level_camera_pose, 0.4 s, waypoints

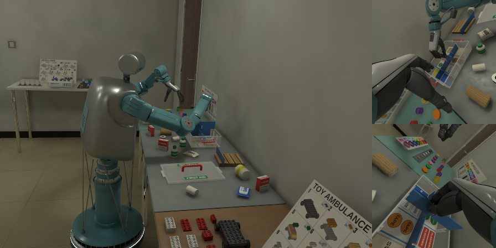R 119 578 1886, 0 100 6, -15 -5 99, 0, tips 15 40 125, 22 53 126, 4 55 125. L -56 465 1982, 0 100 0, -98 0 20, 96, tips 15 12 123, 21 -106 124, 4 -106 125. Base. Camera 1482, 2 30 95, 100 -7 0
R530645722500600506485495599000t500500500i500500500m500500500 L486616746500600500402500520096t500500500i500500500m500500500 B500500500

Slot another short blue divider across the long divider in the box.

R530650722500600506485494599000t501511496i499493498m500497498
